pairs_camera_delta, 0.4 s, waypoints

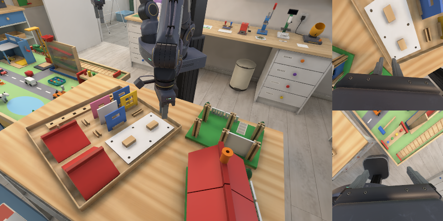R -412 -572 1105, -4 76 65, -49 -58 65, 110. L -10 9 673, -4 77 64, -26 -63 73, 24. Base. Camera 1345, 4 -76 -65

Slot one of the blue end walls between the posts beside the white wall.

R: position x=+0 y=+0 z=+0 rotation rx=-0.1 ry=+0.0 rz=+0.0 | L: position x=-160 y=-35 z=+32 rotation rx=+1.3 ry=-20.1 rz=-16.8 | base forward=+0 left=+0 turn_left=+0.0
